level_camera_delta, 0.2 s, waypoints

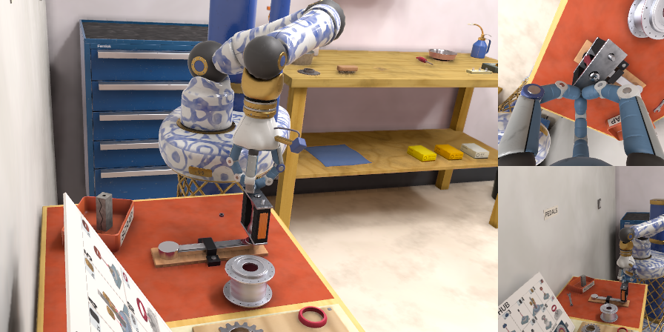R 43 438 925, 0 100 0, -93 0 -38, 4, tips 0 -10 132, 8 6 133, -9 5 132. Base. Camera 555, 3 39 92, 100 -9 0

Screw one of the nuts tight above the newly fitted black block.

R500500501500557500496t500506496i492494494m509496494 B500500500
